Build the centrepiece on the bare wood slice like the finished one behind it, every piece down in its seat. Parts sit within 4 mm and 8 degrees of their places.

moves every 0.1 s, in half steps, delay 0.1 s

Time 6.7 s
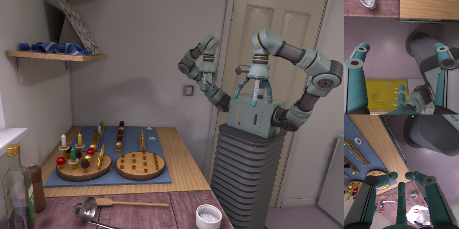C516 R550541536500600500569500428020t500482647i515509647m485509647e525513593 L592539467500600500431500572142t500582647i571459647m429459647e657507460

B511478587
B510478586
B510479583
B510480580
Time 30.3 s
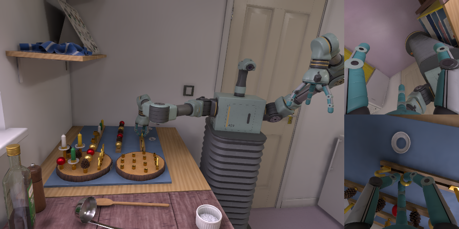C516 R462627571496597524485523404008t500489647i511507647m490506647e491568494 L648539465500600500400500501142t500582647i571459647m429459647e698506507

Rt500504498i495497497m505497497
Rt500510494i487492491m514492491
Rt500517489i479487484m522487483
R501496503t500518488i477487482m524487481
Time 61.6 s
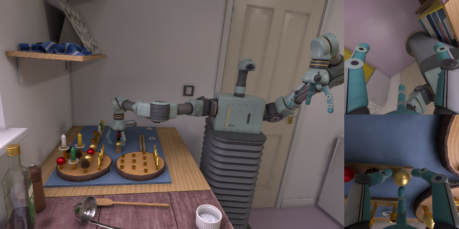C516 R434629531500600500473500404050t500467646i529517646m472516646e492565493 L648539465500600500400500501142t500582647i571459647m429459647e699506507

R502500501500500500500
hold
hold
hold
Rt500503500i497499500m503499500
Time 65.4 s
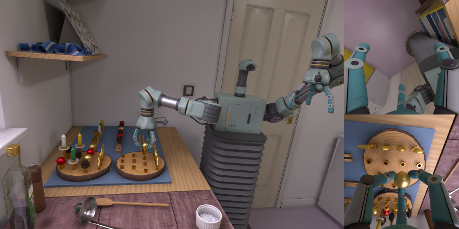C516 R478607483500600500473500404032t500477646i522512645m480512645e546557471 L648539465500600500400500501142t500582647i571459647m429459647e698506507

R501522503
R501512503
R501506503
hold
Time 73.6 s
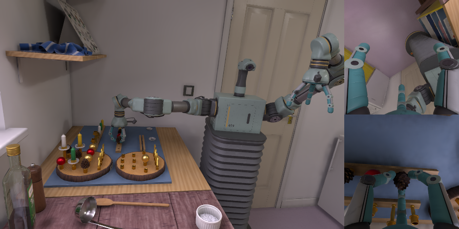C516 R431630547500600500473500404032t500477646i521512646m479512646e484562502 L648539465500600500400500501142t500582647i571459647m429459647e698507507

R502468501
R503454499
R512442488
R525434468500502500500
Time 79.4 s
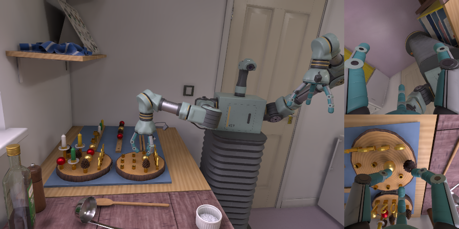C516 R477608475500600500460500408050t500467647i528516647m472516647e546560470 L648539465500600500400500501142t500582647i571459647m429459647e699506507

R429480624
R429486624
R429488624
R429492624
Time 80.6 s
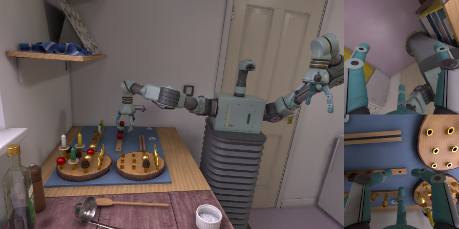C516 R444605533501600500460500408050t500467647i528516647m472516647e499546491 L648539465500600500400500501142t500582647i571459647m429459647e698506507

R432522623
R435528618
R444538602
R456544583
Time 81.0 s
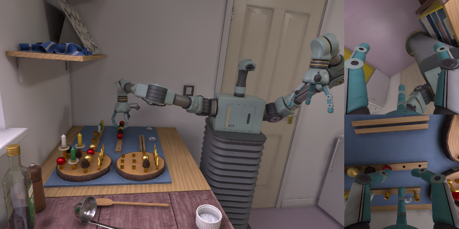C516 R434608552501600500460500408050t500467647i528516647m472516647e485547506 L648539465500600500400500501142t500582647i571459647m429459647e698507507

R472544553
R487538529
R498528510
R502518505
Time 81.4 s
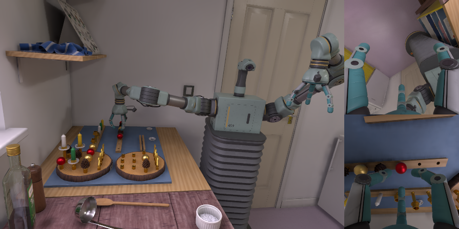C516 R428616563501600500460500408050t500467647i528516647m472516647e477552514 L648539465500600500400500501142t500582647i571459647m429459647e698507507

R503510503
hold
hold
R502498501
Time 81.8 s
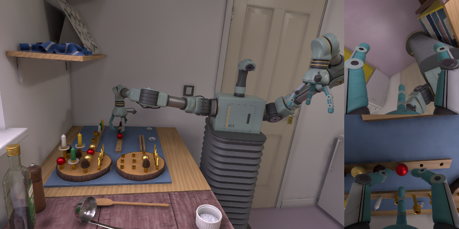C516 R428618563501600500460500408050t500467647i528516647m472516647e477554514 L648539465500600500400500501142t500582647i571459647m429459647e698507507

R502498501
hold
hold
R502502501
R504510502
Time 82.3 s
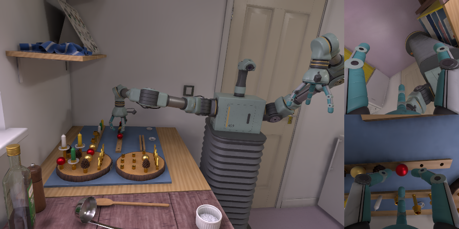C516 R428619563501600500460500408050t500467647i528516647m472516647e477554514 L648539465500600500400500501142t500582647i571459647m429459647e698507507

R504524502
R504536502499500502500
R504544502
R504544502
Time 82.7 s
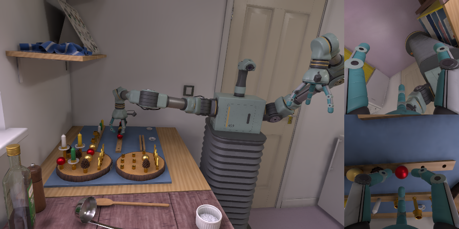C516 R428623563500600500460500408050t500467647i528516647m472516647e476556514 L648539465500600500400500501142t500582647i571459647m429459647e698507507

R503536503
R501526503
hold
hold
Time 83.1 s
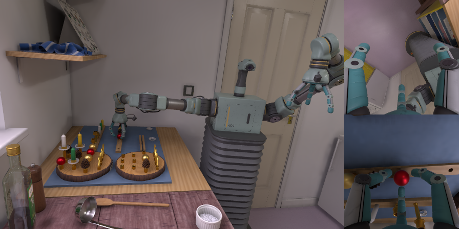C516 R428629563500600500460500408050t500467647i528516647m472516647e476559514 L648539465500600500400500501142t500582647i571459647m429459647e698507507

R502500501
hold
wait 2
Rt500504500i496498500m504498500
Rt500505500i495497500
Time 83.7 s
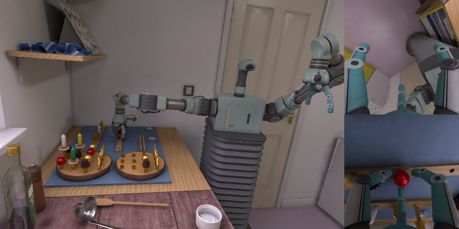C516 R428630563500600500460500408050t500467647i528516647m472516647e476560514 L648539465500600500400500501142t500582647i571459647m429459647e698507507

Rt500505500m504498500
Rt500505500i495497500m504497500
Rt500505500i495497500m504497500
Rt500502500i498499500m504498500
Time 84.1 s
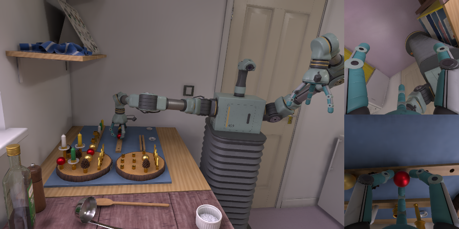C516 R428630563500600500460500408039t500473647i523514647m476514647e476560514 L648539465500600500400500501142t500582647i571459647m429459647e698507507

Rt500499500i500500499m505498500
Rt500504499i494496498m504498499
Rt500512495i485491493m512493494
Rt500517493i480488490m516490491
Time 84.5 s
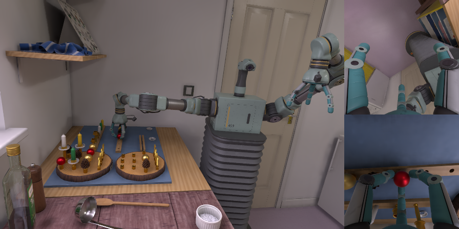C516 R428630563500600500460500408035t500474647i523513647m479512647e476560514 L648539465500600500400500501142t500582647i571459647m429459647e698507507

R503496503i481489491m516491491
R503486503t500515494m516491492
R503476503
R502460501
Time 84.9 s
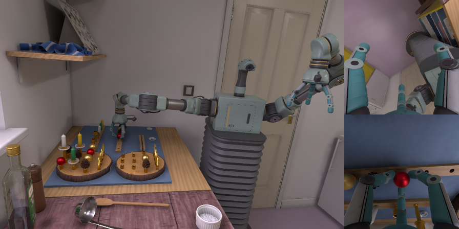C516 R428629563500600500460500408032t500476646i521513646m480511646e476560514 L648539465500600500400500501142t500582647i571459647m429459647e698507507

R504448495
R510438472
R518432445
R528432416
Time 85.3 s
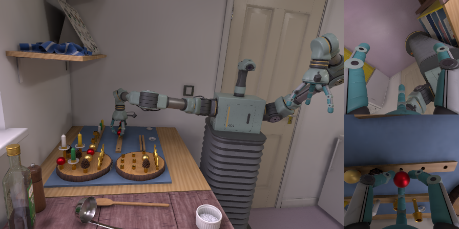C516 R428623562500600500460500408032t500476646i521513646m480511646e477556513 L648539465500600500400500501142t500582647i571459647m429459647e698507507

R534436395
R538444381
R540452376
R541458374e583484427
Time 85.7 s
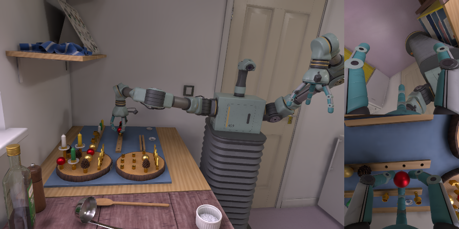C516 R432613547500600500460500408032t500476646i521513646m480511646e486551502 L648539465500600500400500501142t500582647i571459647m429459647e698507507

R542462372i483488491
R542466372
R541468369
R541472367
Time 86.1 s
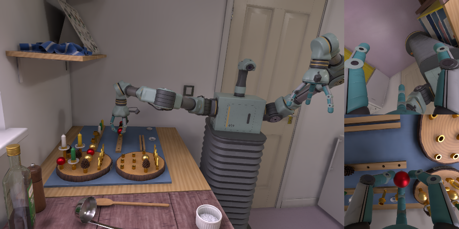C516 R438607526500600500460500408032t500476646i521512646m480511646e498549491 L648539465500600500400500501142t500582647i571459647m429459647e698506507

R541474367
R543478368
R543482368
R544488366
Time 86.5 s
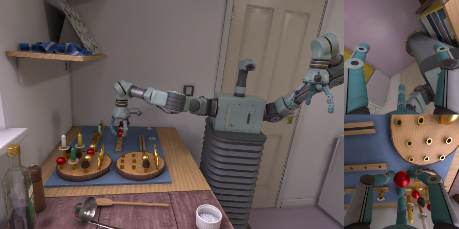C516 R444603505500600500460500408032t500476646i521512646m480511646e510550483 L648539465500600500400500501142t500582647i571459647m429459647e698506507

R541492367e552520473
R541502374e545524476
R537512387
R528528416
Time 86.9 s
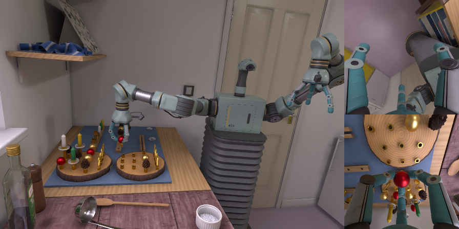C516 R449602484500600501460500408032t500476646i521512646m480511646e519553478 L648539465500600500400500501142t500582647i571459647m429459647e698506507

R519540447
R510542474
R504540491
R503528499
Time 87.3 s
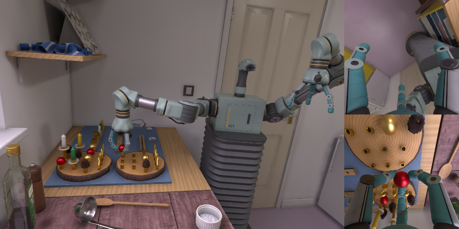C516 R453608472500600500460500408032t500476646i521512646m480511646e522559476 L648539465500600500400500501142t500582647i571459647m429459647e698506507

R503520503
R503510503
R503506503
hold
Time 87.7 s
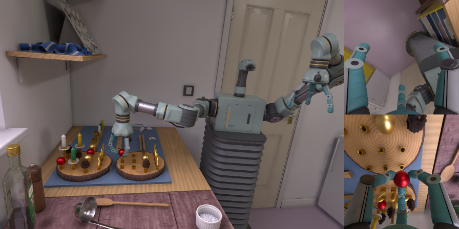C516 R453612472500600500460500408032t500476646i521512646m480511646e522563475 L648539465500600500400500501142t500582647i571459647m429459647e698506507

hold
hold
hold
R502506501i483488492m515490492
R502514501499500502500
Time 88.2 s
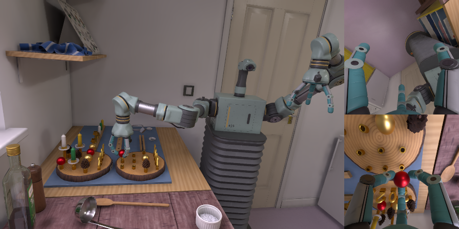C516 R453613472500600500460500408032t500476646i521512646m480511646e522564475 L648539465500600500400500501142t500582647i571459647m429459647e698506507

R504528502501500503500
R503534503
R503534503501500503500
R501526503
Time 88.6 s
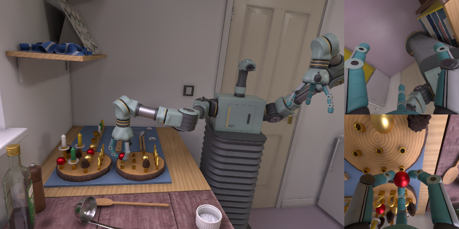C516 R453618472499600501460500408032t500475646i521512647m480511646e523567475 L648539465500600500400500501142t500582647i571459647m429459647e698507507

R502516501
hold
hold
hold
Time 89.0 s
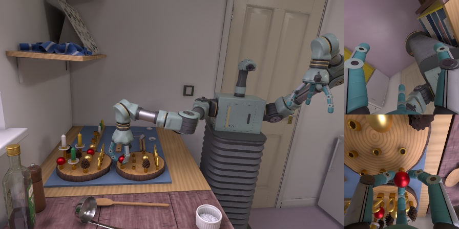C516 R453621472498600501460500408032t500475646i521512647m480511646e523571474 L648539465500600500400500501142t500582647i571459647m429459647e698507507

hold
R503500503t500508497i491494496m508495496
R503506503t500499500i499500500m501500500
R503508503t500498500i501501500m499501500
R501508503t500498500i502501500m498501500
Rt500497500i503501500m497502500
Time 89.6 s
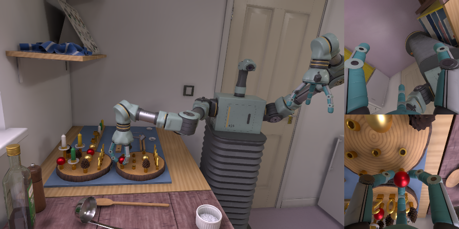C516 R453622472498600501460500408036t500473647i523513647m479512646e523572474 L648539465500600500400500501142t500582647i571459647m429459647e698506507

R501498503t500494500i506503500m493504500
R501486503t500495500i505503500
R501472503
R503454503
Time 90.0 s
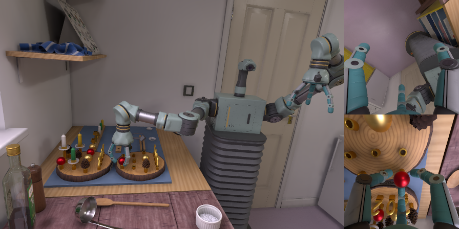C516 R453623472498600501460500408047t500468647i528516647m473515646e523572474 L648539465500600500400500501142t500582647i571459647m429459647e698506507

R501440507
R497436527
R488440552
R478450584
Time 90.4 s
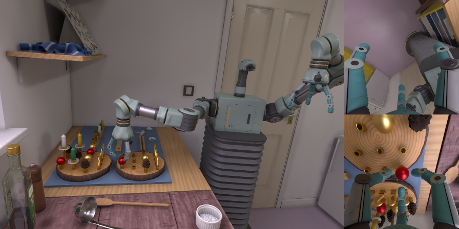C516 R453615472498600500460500408050t500467647i529517647m471516646e523566475 L648539465500600500400500501142t500582647i571459647m429459647e698506507

R471460610
R466468625e455452524
R465476633
R465480638501500498500
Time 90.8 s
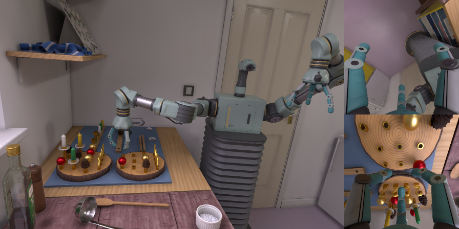C516 R449608487498600500460500408050t500467647i529517647m471516646e518558477 L648539465500600500400500501142t500582647i571459647m429459647e698506507

R465486638
R465488638
R465492638
R464494639500500500500
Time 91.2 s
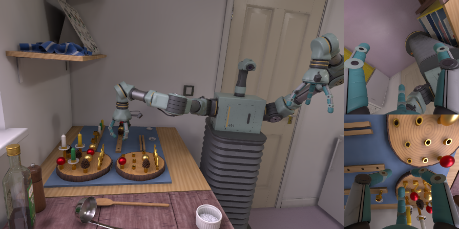C516 R443606508499600500460500408050t500467647i529517647m471516646e509552483 L648539465500600500400500501142t500582647i571459647m429459647e699506507

R464496639
R464498639
R464500639e424478571
R465502638500500500500e425484576
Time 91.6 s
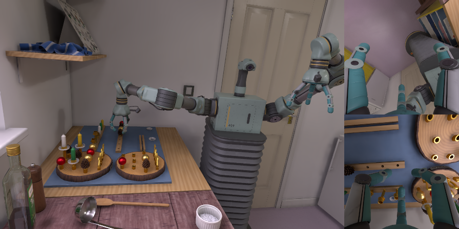C516 R438606530499600500460500408050t500467647i529517647m471516646e497548493 L648539465500600500400500501142t500582647i571459647m429459647e699506507

R465504638e424488582
R465508638
R465512638
R466518636500500500500
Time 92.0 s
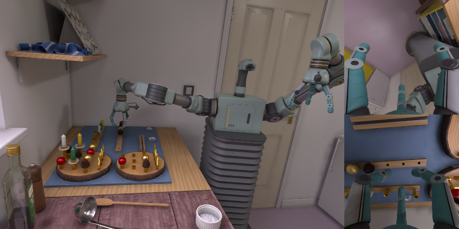C516 R432607552500600500460500408050t500467647i529517647m471516646e485546506 L648539465500600500400500501142t500582647i571459647m429459647e699506507

R466524631
R472532612
R478538589
R488538556
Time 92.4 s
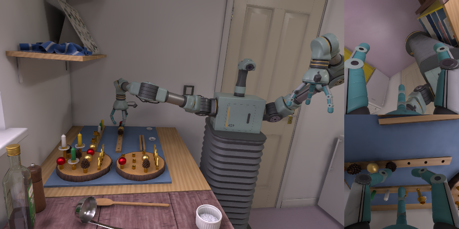C516 R427611572500600500460500408050t500467647i529517647m471516646e474548522 L648539465500600500400500501142t500582647i571459647m429459647e699506507

R495536531
R501526513
R502518505
R501510503
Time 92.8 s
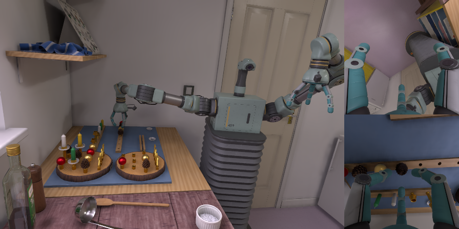C516 R425617579500600500461500408050t500467647i529517647m471516646e471552527 L648539465500600500400500501142t500582647i571459647m429459647e699507507

hold
hold
hold
R504498502
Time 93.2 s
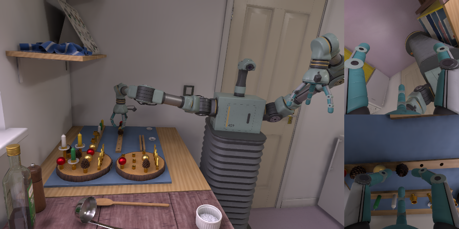C516 R425618579500600500461500408050t500467647i529517647m471516646e470552527 L648539465500600500400500501142t500582647i571459647m429459647e699507507

hold
hold
hold
R501502503
R501510503
